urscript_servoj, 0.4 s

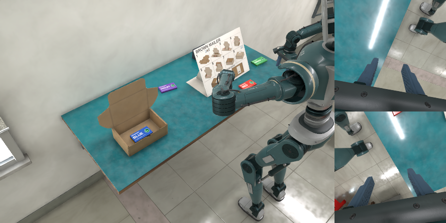R joints 92 65 -111 131 78 -76 -8, 326 -244 129, -1 -1 -100, 97 -25 0, 72. L joints 96 77 -117 131 77 -75 -23, 312 304 122, -1 1 -100, -98 -21 1, 51. Torso joints 444. Base. Camera -317 1146 1128, 55 -43 -71, -61 -79 0
servoj([1.6144, 1.1336, -1.9417, 2.2899, 1.3637, -1.3188, -0.1334]) # right
rq_move(88) # right
servoj([1.6735, 1.3474, -2.0346, 2.2900, 1.3486, -1.3008, -0.3943]) # left
rq_move(137) # left
set_torso([0.444])
set_base([0.000, 0.000, 0.0000])

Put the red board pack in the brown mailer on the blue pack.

servoj([1.6131, 1.1334, -1.9425, 2.2898, 1.3620, -1.3172, -0.1330]) # right
servoj([1.6193, 0.9458, -2.0123, 2.2258, 1.3449, -1.2476, -0.1345]) # left
rq_move(63) # left
set_base([0.000, 0.000, 0.0004])
